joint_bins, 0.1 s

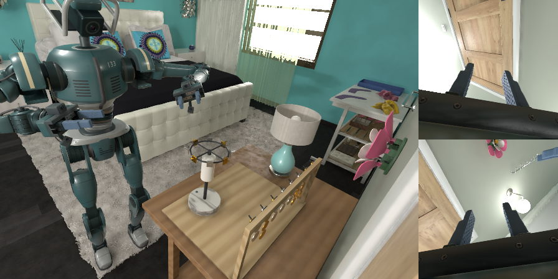R joints 49 68 -54 133 -24 -16 100, 470 -119 461, 71 68 18, -70 72 2, 50. L joints 63 78 -64 133 4 -19 61, 494 184 459, 82 -57 2, 52 77 36, 50. Torso joints 491. Base. Camera 1079 -251 750, -63 59 -51, 64 76 9

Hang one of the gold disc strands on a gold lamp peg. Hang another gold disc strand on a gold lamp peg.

150 129 111 130 158 116 115 116 137 125 124 130 149 114 123 116 128 128 128 128
